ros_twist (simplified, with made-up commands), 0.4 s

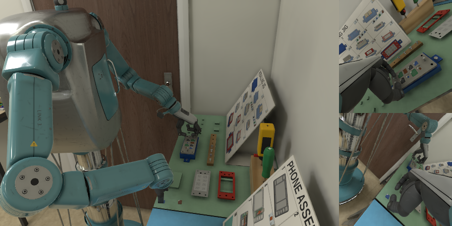R 296 -225 27, 0 1 -100, 19 98 1, 7, tips 18 31 107, 18 63 108, 6 43 74. L 415 104 38, 2 -1 -100, -99 16 -2, 10, tips 18 -29 106, 18 -64 108, 6 -44 68. Base. Camera 328 -820 624, 1 89 -45, 100 -4 -6

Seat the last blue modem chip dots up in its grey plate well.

right_twist: {linear: {x: 0.000, y: 0.000, z: 0.000}, angular: {x: 0.00, y: 0.00, z: 0.00}}
right_gripper: {position: 0.008}
right_thumb: {thumb_x: 0.000, thumb_y: 0.000, thumb_z: 0.000}
right_index: {index_x: 0.000, index_y: 0.000, index_z: 0.000}
right_middle: {middle_x: 0.000, middle_y: 0.000, middle_z: 0.000}
left_twist: {linear: {x: 0.000, y: 0.001, z: 0.035}, angular: {x: 0.00, y: 0.00, z: 0.00}}
left_gripper: {position: 0.008}
left_thumb: {thumb_x: 0.000, thumb_y: 0.000, thumb_z: 0.000}
left_index: {index_x: 0.000, index_y: 0.000, index_z: 0.000}
left_middle: {middle_x: 0.000, middle_y: 0.002, middle_z: 0.014}
cmd_vel: {linear: {x: 0.000, y: 0.000}, angular: {z: 0.000}}
